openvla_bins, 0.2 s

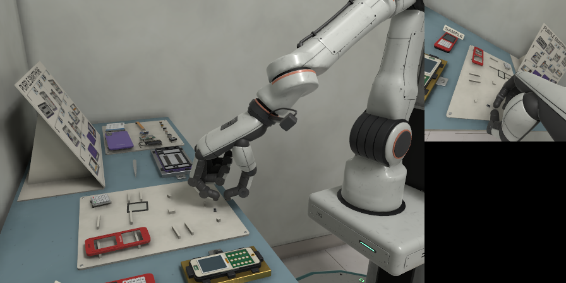R 21 124 768, 1 94 34, -100 -2 9, 0, tips 24 53 155, 26 81 157, 9 62 105, -14 57 94, -31 55 84. Base. Camera 394, -1 -94 -34

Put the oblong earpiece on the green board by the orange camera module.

128 129 128 128 128 128 0 128 128 128 128 128 128 128 128 128 128 128 128 128 128 128 128 128 128
